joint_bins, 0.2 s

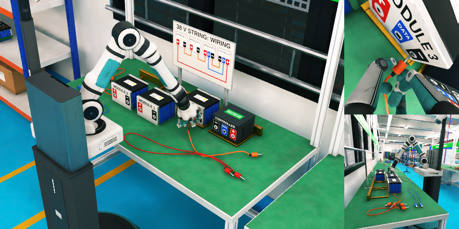R joints 23 26 124 78 11 -6, 577 -163 50, 49 0 -87, -2 -100 -2, 12, tips 0 -25 151, -20 7 93, 6 5 139, -6 6 140, -26 -8 108. Torso joints 632. Base. Camera -927 -1485 1394, 60 59 -54, 70 -71 1

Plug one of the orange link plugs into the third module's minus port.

127 129 126 134 128 123 0 128 128 128 128 128 128 128 128 128 128 128 128 128 128 128 128 128 128 128
